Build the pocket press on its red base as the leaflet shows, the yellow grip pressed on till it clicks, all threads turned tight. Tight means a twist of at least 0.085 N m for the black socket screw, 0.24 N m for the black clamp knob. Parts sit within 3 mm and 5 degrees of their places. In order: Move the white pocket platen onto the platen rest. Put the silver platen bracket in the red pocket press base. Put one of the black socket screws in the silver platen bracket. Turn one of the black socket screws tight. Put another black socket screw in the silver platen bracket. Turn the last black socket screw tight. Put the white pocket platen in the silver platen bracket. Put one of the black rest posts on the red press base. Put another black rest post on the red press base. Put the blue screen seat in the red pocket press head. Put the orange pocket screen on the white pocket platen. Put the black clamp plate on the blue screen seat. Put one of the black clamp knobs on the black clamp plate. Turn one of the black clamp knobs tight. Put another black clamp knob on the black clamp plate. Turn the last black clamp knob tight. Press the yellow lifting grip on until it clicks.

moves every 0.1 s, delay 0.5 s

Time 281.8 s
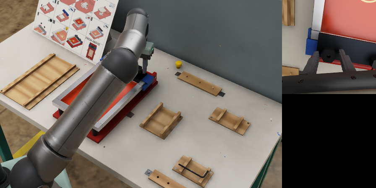C545 R498755537500600500405500531045e486674451

R499500500500500500490
R499500500500501500490
R499500500500511500490
R499500500500525500500
R499500500500539500500
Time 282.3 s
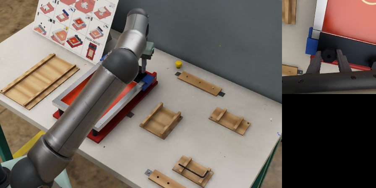C545 R498755537500600500405500530033e486674450

R499500500501550500500
R499500500501556500500
R499500501500557500500
R500500501500556500500
R500500501500556500500
R500500501500557500500
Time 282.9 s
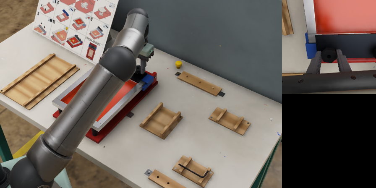C545 R498755537500600500415501553033e484672451

R500500501500557500500
R500500501500557500500
R500500500500557500500
R500500500500556500500
R500500500500556500500
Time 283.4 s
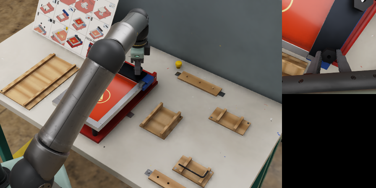C545 R498755537500600500515500599032e476668454

R499500500500557500500
R499500500500557500500
R499500500500556500500
R499500500500556500500
R499500500500556500500
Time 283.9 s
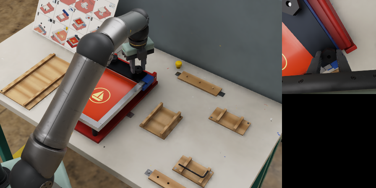C545 R498755537500600500590500543032e469666457

R499500500500556500500
R499500500500557500500
R499500500500557500500
R499500501500556500500
R499500501500556500500
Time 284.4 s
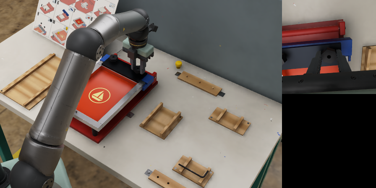C545 R498755537500600500573500432032e462664461

R499500501500557500500
R499500501500557500500
R499500501500556500500
R499500501500556500500
R499500501500556500500
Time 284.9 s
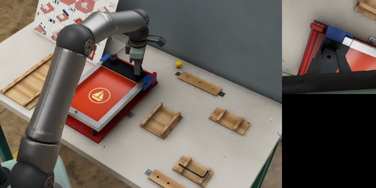C545 R498755537500600500475500403032e455665464

R499500501500556500500
R499500501500550500500
R499500501500541500512
R500500501500525500500
R500500501500510500500
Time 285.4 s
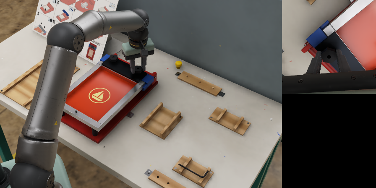C545 R498756537500600500403500477032e448666468

hold
R500500499500499500500
R500500499500489500500
R500500500500475500500
R501500500500460500500
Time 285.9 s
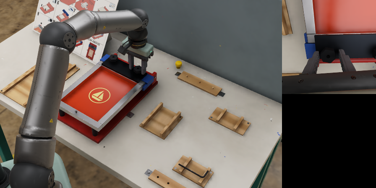C545 R497755537500600500417500555044e443668471

R500500500500450500500
R500500500500445500500
R500501500500443500500
R500500500500444500500
R500500500500444500500
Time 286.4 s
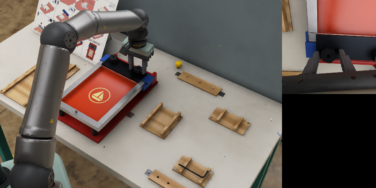C545 R498755537500600500409500541044e444667471

R500500500500444500500
R500500500500444500500
R500500500500443500500
R500500500500443500500
R500500500500444500500
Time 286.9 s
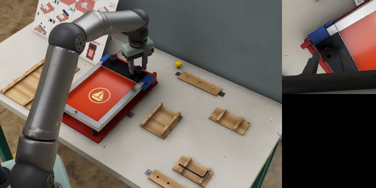C545 R498756537500600500418500443044e450665467

R500500499500444500500
R500500499500444500500
R500500500500444500500
R500500500499443500500e509502496
R500500500499443500500
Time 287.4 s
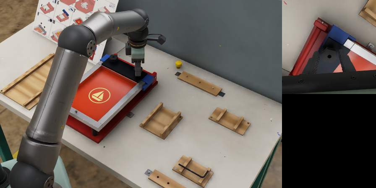C545 R498756537500600500512500401044e457664463

R500500501500444500500
R501500500500444500500
R500500500500444500500
R499500500500443500500
R500500500500443500500
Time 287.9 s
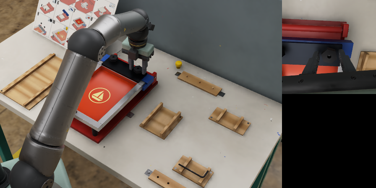C545 R498756537500600500588500453044e464665459

R500500500500444500500
R500501500500444500500
R500501500500444500500
R500500500500444500500
R500500500500443500500
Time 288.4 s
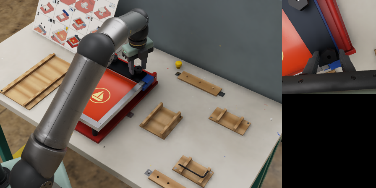C545 R498755537500600500583500556044e471666456

R500500500500443500500
R500500500500444500500
R500500499500450500500
R500500500500460500500
R500500500500475500500
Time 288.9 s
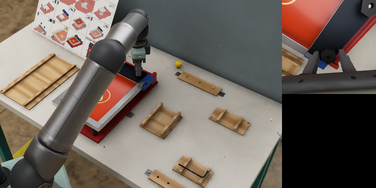C545 R498756537500600500479500598044e478669453

R500500500500490500500
R500500500
hold
R500500500500501500460
R500500500500500500460
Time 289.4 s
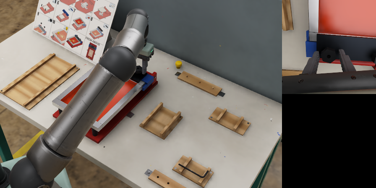C545 R498755537500600500408500538044e485673451

R500500500500500500464
hold
hold
R499500500500511500500
R499500500500525501500
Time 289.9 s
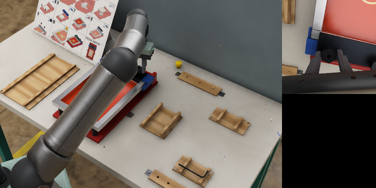C545 R498756537500600500405500530034e485673450

R499500500500539501500
R499500500500550500500
R499500500500555500500
R499500500500557501500
R499500500500557501500
R499500501500556500500
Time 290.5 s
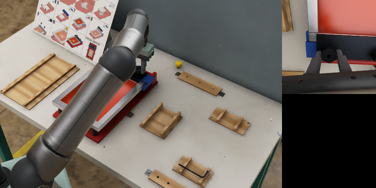C545 R498756537500600500416500554034e484673451

R499500501500556500500
R499500501500557500500
R500500501500557500500
R500500500500556500500
R500500500500556500500
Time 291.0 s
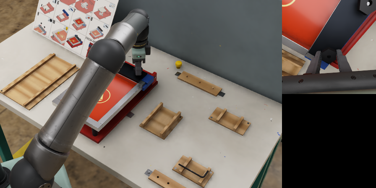C545 R498756537500600500505500600034e477669454

R500500500500557500500
R499500500500557500500
R499500500500556500500
R499500500500556500500
R499500500500557500500
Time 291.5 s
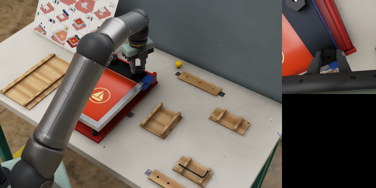C545 R498756537500600500585500552032e470666457

R499500500500557500500
R499500500500556500500
R499500500500556500500
R499500500500557500500
R499500501500557500500
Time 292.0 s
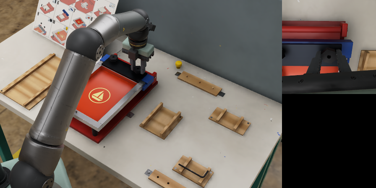C545 R498756537500600500586500450032e462665460

R499500501500556500500
R499500501500556500500
R499500501500556500500
R499500501500557500500
R499500501500557500500
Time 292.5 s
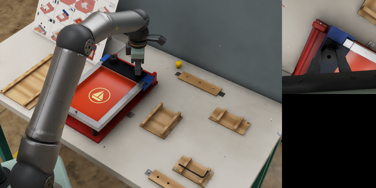C545 R498756537500600500496500400032e455665464

R499500501500556500500
R499500501500556500500
R499500501500550500500
R500500501500541500512
R500500501500525500500
